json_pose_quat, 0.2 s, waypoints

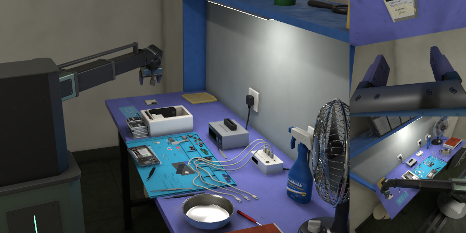R 574 -678 115, 54 -6 -84, 11 99 0, 76. Camera -1479 70 762, 86 -37 -36, -40 -92 -1
{"arm": {"position": [0.574, -0.678, 0.115], "rotation": [0.281, 0.053, 0.958, -0.017], "gripper": 0.076}}

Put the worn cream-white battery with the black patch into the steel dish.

{"arm": {"position": [0.574, -0.678, 0.086], "rotation": [0.276, 0.054, 0.959, -0.017]}}
